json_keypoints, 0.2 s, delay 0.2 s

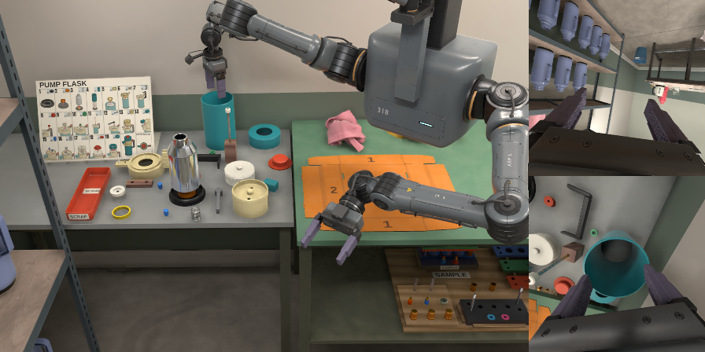R 82 -745 965, 0 0 -100, -39 -92 0, 84. L 537 20 924, 92 0 -39, 0 100 0, 94. Base. Camera 1435 575 1876, -64 -52 -57, -62 79 -3
{"right": {"points": [82.2, -745.3, 1085.4, 102.3, -697.4, 965.4, 62.0, -793.2, 965.4]}, "left": {"points": [426.2, 19.6, 970.9, 536.6, 76.9, 924.1, 536.8, -37.1, 924.0]}, "base": [0.0, 0.0, 0.000]}

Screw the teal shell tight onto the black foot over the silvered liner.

{"right": {"points": [81.8, -744.4, 1070.5, 102.0, -696.8, 950.4, 61.6, -792.6, 950.6]}, "left": {"points": [426.6, 19.6, 971.2, 537.0, 76.9, 924.4, 537.3, -37.1, 924.3]}}
